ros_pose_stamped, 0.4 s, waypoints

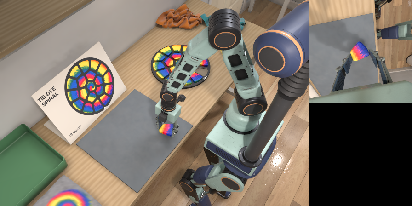R 292 163 75, 0 0 -100, -100 -9 0, 64. Base. Camera -95 760 1224, 36 -47 -80, -79 -61 0
pose: {position: {x: 0.2918, y: 0.1628, z: 0.0749}, orientation: {x: -0.737, y: 0.676, z: -0.001, w: 0.002}}
gripper: {position: 0.0641}
base: {forward: 0.0000, left: 0.0000, turn_left: 0.000}

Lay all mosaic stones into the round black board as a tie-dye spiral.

pose: {position: {x: 0.3660, y: 0.0575, z: 0.0808}, orientation: {x: -0.714, y: 0.700, z: -0.002, w: 0.002}}
gripper: {position: 0.0629}
base: {forward: -0.0002, left: 0.0000, turn_left: 0.000}
